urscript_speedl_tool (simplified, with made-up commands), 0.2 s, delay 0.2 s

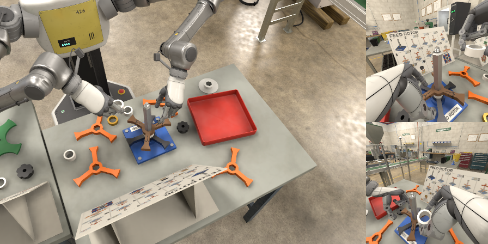R -167 773 573, 41 84 36, 67 -1 -74, 21, tips 14 24 134, 17 74 135, 7 48 68, -11 46 60. L -35 872 623, -46 88 -13, -24 2 97, 37, tips 13 -14 134, 17 -88 136, 7 -47 80, -11 -43 71. Base. Camera 997, 5 83 56, 100 -6 0

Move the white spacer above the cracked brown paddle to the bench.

right: speedl(in_tool([-0.191, -0.131, 0.035, 0.00, 0.00, 0.00]), a=5)
right: rq_move(241)
right: set_thumb([0.000, 0.000, 0.000])
right: set_index([0.000, 0.000, 0.000])
right: set_middle([0.000, 0.000, 0.000])
right: set_ring([0.000, 0.000, 0.000])
left: speedl(in_tool([0.036, -0.050, 0.110, 0.18, 0.14, -0.37]), a=5)
left: rq_move(163)
left: set_thumb([0.000, 0.000, 0.000])
left: set_index([0.000, 0.000, 0.000])
left: set_middle([0.000, 0.000, 0.000])
left: set_ring([0.000, 0.000, 0.000])
set_base([0.000, 0.000, 0.00])
